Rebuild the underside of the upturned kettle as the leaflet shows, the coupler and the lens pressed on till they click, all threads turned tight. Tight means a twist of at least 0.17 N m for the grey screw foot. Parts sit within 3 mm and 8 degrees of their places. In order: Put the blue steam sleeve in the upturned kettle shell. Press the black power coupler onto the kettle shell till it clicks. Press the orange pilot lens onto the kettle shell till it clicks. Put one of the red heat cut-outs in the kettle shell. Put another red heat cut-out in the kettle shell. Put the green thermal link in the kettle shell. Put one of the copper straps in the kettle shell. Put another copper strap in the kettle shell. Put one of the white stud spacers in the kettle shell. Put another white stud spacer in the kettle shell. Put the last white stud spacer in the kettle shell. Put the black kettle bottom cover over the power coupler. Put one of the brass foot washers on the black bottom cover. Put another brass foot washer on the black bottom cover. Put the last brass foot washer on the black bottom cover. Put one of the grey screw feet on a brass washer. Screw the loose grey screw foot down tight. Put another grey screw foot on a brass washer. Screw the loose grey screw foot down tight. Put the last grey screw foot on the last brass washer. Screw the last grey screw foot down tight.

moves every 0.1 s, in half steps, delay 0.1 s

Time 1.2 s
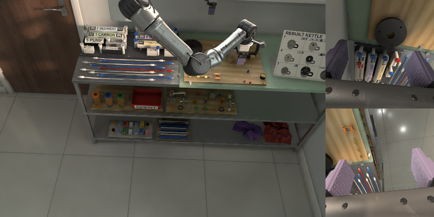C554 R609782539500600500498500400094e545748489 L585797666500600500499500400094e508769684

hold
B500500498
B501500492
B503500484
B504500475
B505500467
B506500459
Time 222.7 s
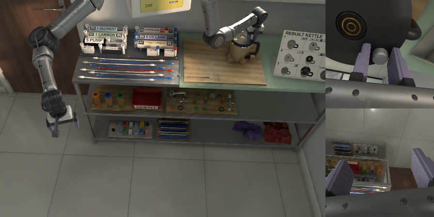C554 R401782425500600500403500474094e376729502 L650820621500600500599500515030e581784578

hold
hold
L500500500
L500500500500500500496
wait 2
L500500500500546500500
L500500500500594500500
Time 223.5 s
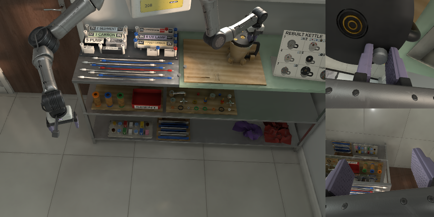C554 R401782425500600500403500474094e376729502 L650820621500600500599500515024e581784578

L499500502500616500500
L500500500500618500500
L500500500502618501500
L500500500502618501500
L500500500500618500500
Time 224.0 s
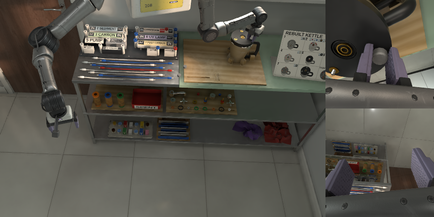C554 R401782425500600500403500474094e376729502 L650820621500600500570500429024e573784597

L499500502499618502500
L500500500502618501500
L500500500502618501500
L500500500500618500500
L500500500500618500500e503464576
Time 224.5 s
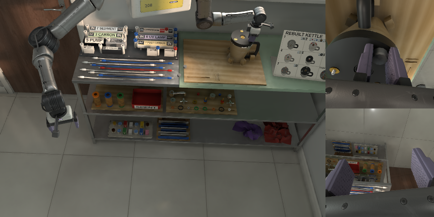C554 R401782425500600500403500474094e376729502 L650820621500600500473500404024e569779620

L500500500500618500500
L500500500500618500500
L500500500500618500500e516452568
L500498500500618500500
L500498500500616500500
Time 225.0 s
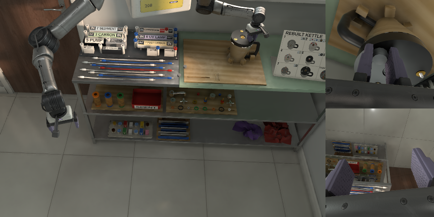C554 R401782425500600500403500474094e376729502 L650820621500600500403500476024e571768639

L502500501500616500500e526446552
L500500500500618500500
L500498500502618501500e531446544
L500498500502618501500
L500498500500618500500
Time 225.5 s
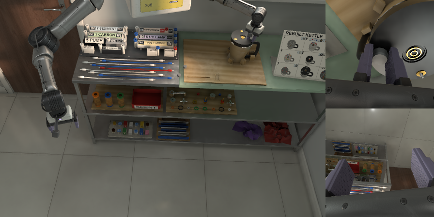C554 R401782425500600500403500474094e376729502 L650820621500600500431500572024e578754653

L502498501500618500500e538442530
L500498500500614500500
L500498500500596500500
L500498500500570500510
L500498500500538500507
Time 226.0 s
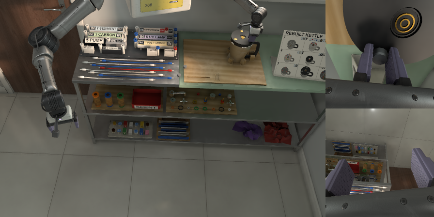C554 R401782425500600500403500474094e376729502 L650820621500600500523500597023e587739660

hold
hold
L500500500502492501500e494510498
L500500500500450500500e479530491
L500502500500404500500
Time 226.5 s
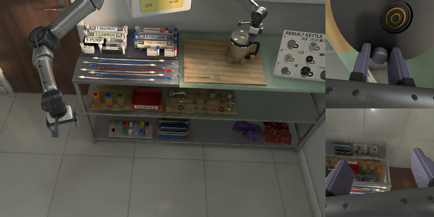C554 R401782425500600500403500474094e376729502 L650820621500600500538500593030e589737661

L500502500500378500500e457558474
L500500500500374500500
L500500500500374500500e459564461
L500500500502376501500
L500502500502376501500
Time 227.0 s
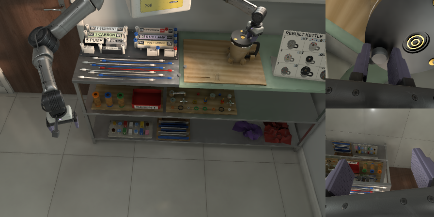C554 R401782425500600500403500474094e376729502 L650820621500600499443500582030e579751654

L500500500503374499500e468560446
L500500500501374498500
L499502497500374500500
L500502500500374500500e481556430
L500500500500374500500
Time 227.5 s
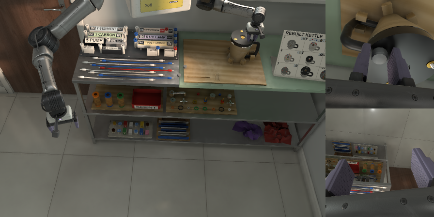C554 R401782425500600500403500474094e376729502 L650820621500600500401500484030e571766641

L498500499500376500500
L502500501502376501500e496544418
L502500501502374501500
L501500498500374500500
L500500500501374498500
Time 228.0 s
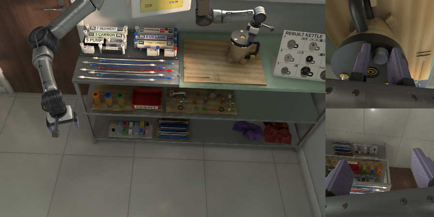C554 R401782425500600500403500474094e376729502 L651820621500600500472500404030e569779620

L500500500503374499500
L501500498502376501500
L501500498500380500500
L500500500500398500500
L500500500500422500483
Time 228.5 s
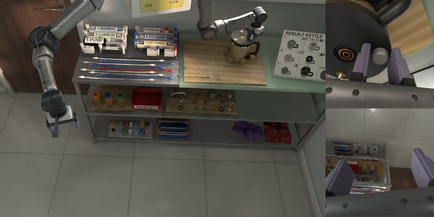C554 R401782425500600500403500474094e376729502 L650820621500600500573500432030e573784598

L500500500502456501500
hold
hold
L502500501500500500500
hold
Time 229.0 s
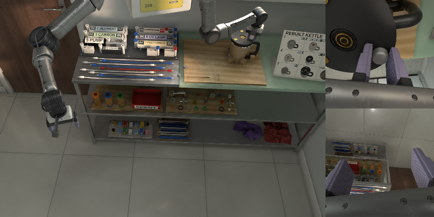C554 R401782425500600500403500474094e376729502 L650820621500600500593501463024e575785590

hold
hold
L500500500500546500500
L500500500500590500500
L499502502498612499500
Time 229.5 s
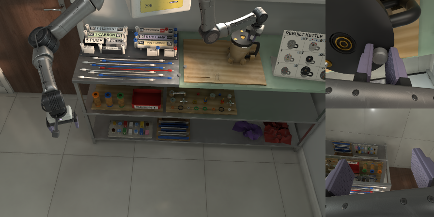C554 R401782425500600500403500474094e376729502 L650820621499600500584501445023e575785592

L499502502500614500500e477488576
L499502502500614500500
L499504502500614500500
L499504502500614500500
L499504502500616500500
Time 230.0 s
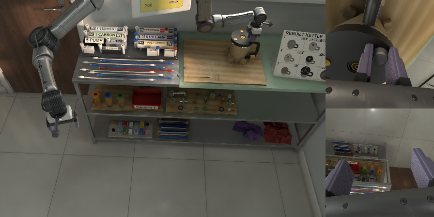C554 R401782425500600500403500474094e376729502 L650820621500600500499500400023e569781612

L499504502500614500500
L499504502500614500500e504464574
L499504502502614501500
L499504502502614501500
L499504502500614500500e516452563
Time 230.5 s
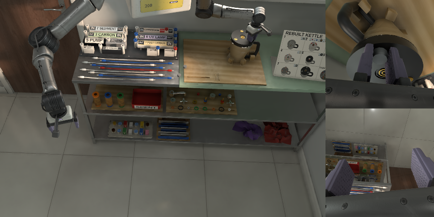C554 R401782425500600500403500474094e376729502 L650820621500600500414500449023e569772633

L499504502500614500500
L500504500502614501500
L499504502502610501500e527452551
L499504502500590500500
L499504502500568500500
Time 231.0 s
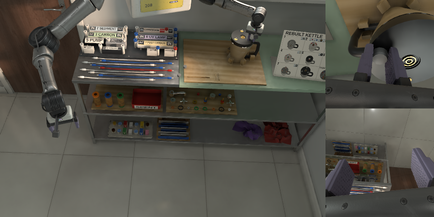C554 R401782425500600500403500474094e376729502 L651820621500600500413500549023e576758650

L499504502502554501500
L500504500502552501500
L499504502502552501500e515478514
L499504502500552500500
L499504502502552501500
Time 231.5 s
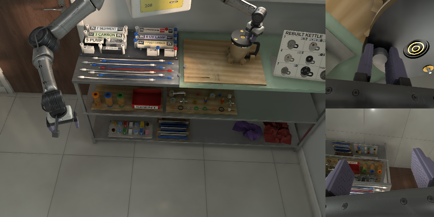C554 R401782425500600500403500474094e376729502 L651820621500600500444500583023e579751654

L499504502502550501500
L499504502502534501500
hold
hold
hold
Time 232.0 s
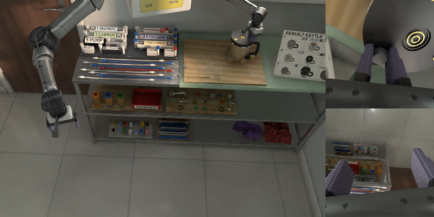C554 R401782425500600500403500474094e376729502 L650820621500600500463500593023e582748657

L500502500
hold
L499500502500502500510
L499500502500502500508
hold
L500502500
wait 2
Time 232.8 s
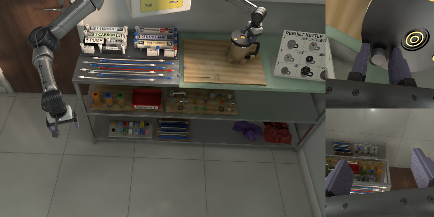C554 R401782425500600500403500474094e376729502 L650820621500600500464500593033e582747657

hold
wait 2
Le507492504
Le520472513
Le532456521
Le536450521
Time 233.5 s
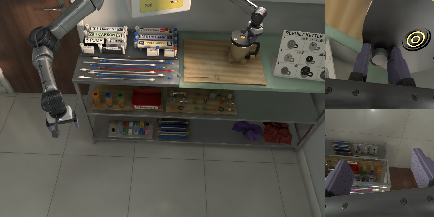C554 R401782425500600500403500474094e376729502 L650820621500600500464500593031e584745658

hold
hold
hold
hold
hold
L497480498e491500503
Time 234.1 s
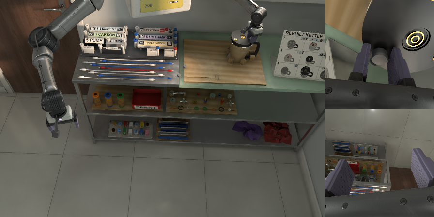C554 R401782425500600500403500474094e376729502 L650820621500600500464500593031e588739660

L489464495500496500500e472510503
L460464481500484500500e435542493
L435480467500474500500e412564481
L446492472500480500500e449530493
Le506472516
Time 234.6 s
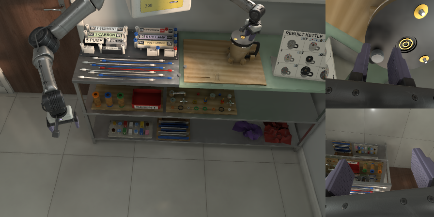C554 R401782425500600500403500474094e376729502 L643814617500600500455500590031e577746659

Le545438529
Le555432526
Le555432522
L487500494500496500503e536450514
L451502476500480500500e490490508
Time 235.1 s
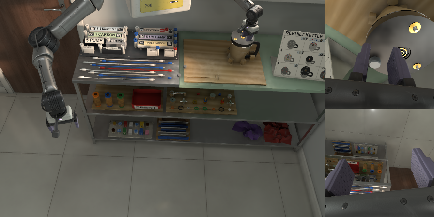C554 R401782425500600500403500474094e376729502 L641814616500600500452500588031e584733665

L415510459500468500500e448526502
L399520453499462502500e427546495
L401528457500460500500e419554488
L405538462500460500500e415556480
L406548465500460500500e406558472
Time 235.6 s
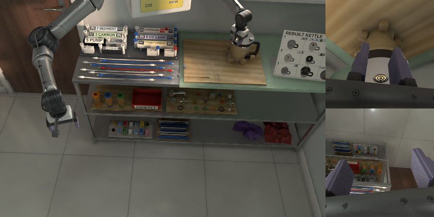C554 R401782425500600500403500474094e376729502 L619818607500600501428500570034e569742664

L408554469500452500500e395560463
L409556474500440500500e382558454
L413550484500426500500e371550445
L420544491500418500500e370540436
L429538495500416500500e382528435
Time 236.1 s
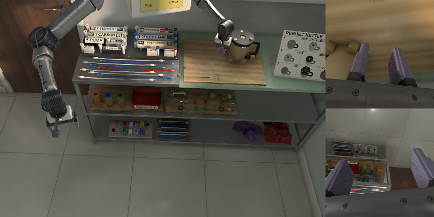C554 R401782425500600500403500474094e376729502 L596831600500600500403500524034e538755651

L437534497500416500500e419508459
L448526502500420500500e455490488
L469516504500448500500e483490501
hold
L500500500
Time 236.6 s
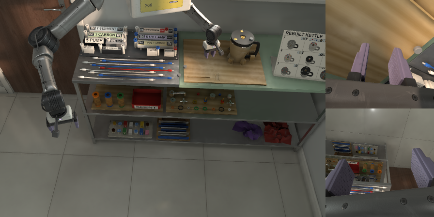C554 R401782425500600500403500474094e376729502 L583838600500600500406500465034e526755646

hold
hold
hold
Le516494515
Le524490522
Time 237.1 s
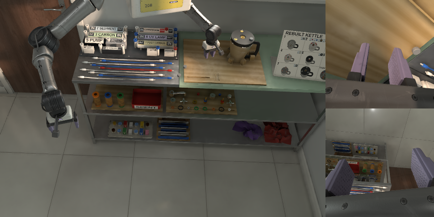C554 R401782425500600500403500474094e376729502 L583838600500600500407500464034e526755646

hold
hold
hold
hold
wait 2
B499496500
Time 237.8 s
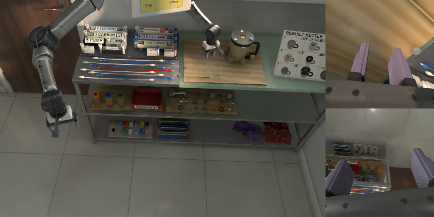C554 R401782425500600500403500474094e376729502 L583838600500600500407500464034e529754649

B496486500
B491471500
B486457500
B484447500
B483442501
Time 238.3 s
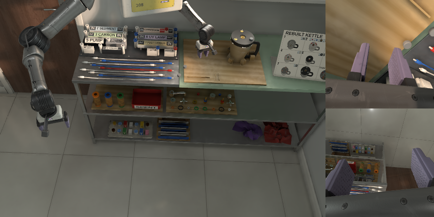C554 R388782425500600500403500474094e365729503 L570838601500600500407500464034e519754649

B483444501
B485450500
B488462500
B492476500
hold
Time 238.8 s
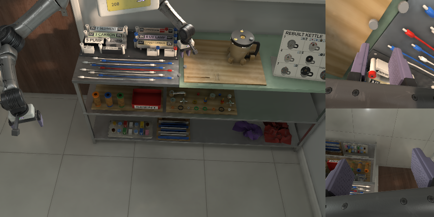C554 R361782426500600500403500474094e337729503 L542838601500600500407500464034e491754650

hold
hold
hold
hold
hold
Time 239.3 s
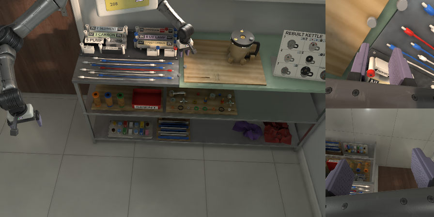C554 R361782426500600500403500474094e335729503 L542838601500600500407500464034e489754650

hold
L497510493500482500500
L495522485500460500500e485520471
L492536476500440500500e499524476
L491542473500426500500e514522483
L491548470500418500500e513526477
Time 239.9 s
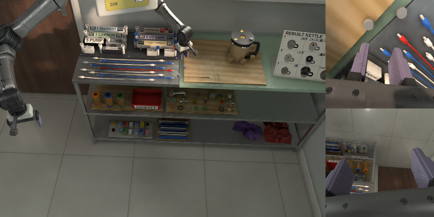C554 R361782426500600500403500474094e335729503 L541843598500600500422500437034e488758645

L490548467500416500500e507528471
L490548467500416500500e510528473
L489546469500416500500e517524478
L491546470500416500500e511524472
L491544470500420500500e510524470
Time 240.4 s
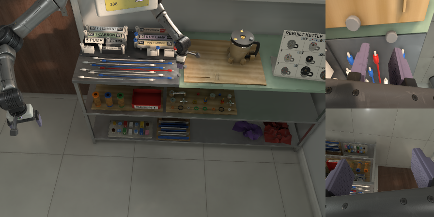C554 R361782426500600500403500474094e335729503 L539854591500600500479500402034e490764640

L492536476500434500500e506520476
L495526485501454498500e506514483
L497514493500474500500e503506492
Le501502498
hold
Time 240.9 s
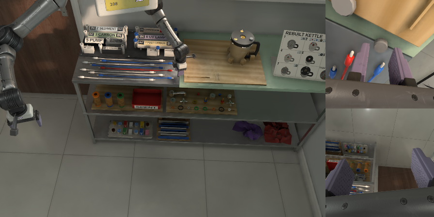C554 R361782426500600500403500474094e335729503 L537863586500600500529500404034e492769634

hold
hold
hold
L501508498500492500500
L503518499501486498500
L500522500501486498500
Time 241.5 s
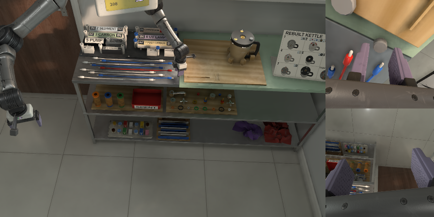C554 R361782426500600500403500474094e335729503 L537863586500600500531500405034e492769634

L499522502500490500500
L500520500
L501518498
hold
hold
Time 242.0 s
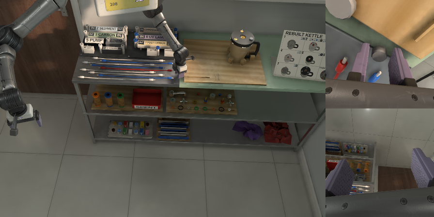C554 R361782426500600500403500474094e335729503 L537869586500600500538500408034e492771630

hold
L500500500500500500486
hold
hold
hold
hold
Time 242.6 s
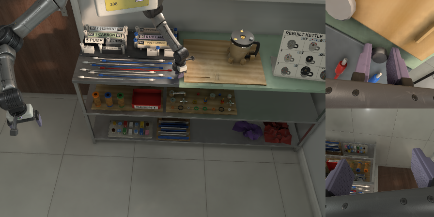C554 R361782426500600500403500474094e335729503 L537869586500600500538500408024e492771630

hold
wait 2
L500482500
L502460501500498500500e503484528
L507442507500494500500e509476544
L520434513500488500500e507476540
